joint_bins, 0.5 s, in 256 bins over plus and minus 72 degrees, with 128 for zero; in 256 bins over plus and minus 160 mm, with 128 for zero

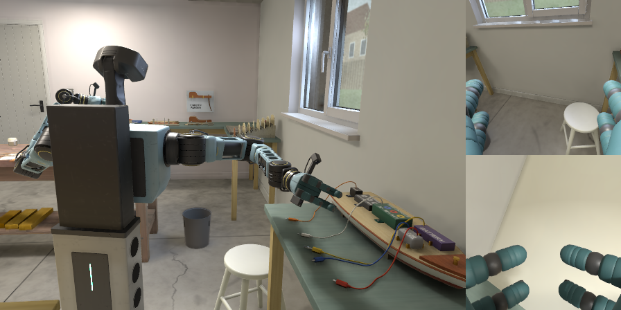R joints 83 37 101 130 11 -18 -30, -207 -631 224, -86 -51 -2, -46 76 46, 26, tips 19 -21 109, 19 21 109, -19 21 109, -19 -21 109. L joints 41 49 6 122 -79 74 -104, 453 176 370, 50 -83 -23, -86 -49 -10, 112, tips 19 66 131, 19 -66 131, -19 -66 131, -19 66 131. Torso joints 607. Camera -893 -456 476, 97 9 -22, 9 -100 2

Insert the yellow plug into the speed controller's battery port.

169 137 107 129 93 101 137 59 128 128 128 128 128 128 128 128 128 128 128 128 130 128 127 127 128 128 129 255 128 128 128 128 128 128 128 128 128 128 128 128 126
